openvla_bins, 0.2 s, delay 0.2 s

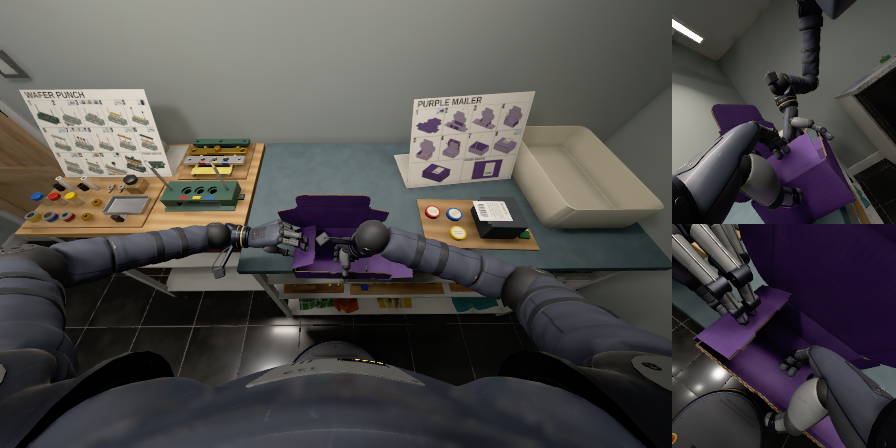R 15 130 675, -16 83 54, -16 -56 81, 63, tips 15 8 125, 24 86 125, 6 85 124, -9 40 66, -21 39 59. L -106 71 655, 73 36 58, -68 41 61, 50, tips 15 -7 125, 23 -73 125, 6 -72 125, -10 -40 63, -22 -39 57. Base. Head 0 57. Camera 1548, 0 -55 -84

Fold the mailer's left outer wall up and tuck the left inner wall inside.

128 128 128 128 128 128 194 128 128 128 128 128 128 128 128 128 128 128 128 128 128 128 130 129 130 128 113 138 107 128 125 127 128 130 128 128 129 127 128 127 127 128 128 128 128 128 128 128 128
